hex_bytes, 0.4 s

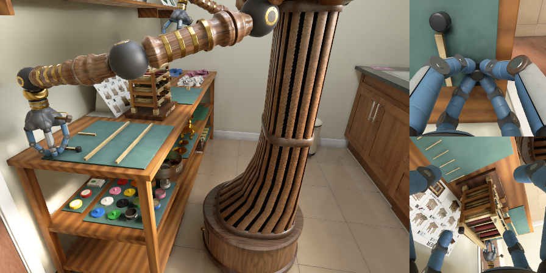R -171 124 1630, -14 97 -22, 18 -19 -97, 140, tips 0 -80 179, 79 0 179, 0 79 179, -79 0 179. L -600 472 833, 0 100 -1, 55 -1 -83, 16, tips 0 18 178, 18 0 179, 0 -18 179, -18 1 178. Base. Camera 1302, 0 44 90, 100 0 0

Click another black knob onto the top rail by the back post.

80080080080080080048C8008008008008008008008008008008008008EC7AC5A8800800800FE8800800800800800800800800800800800800800800800
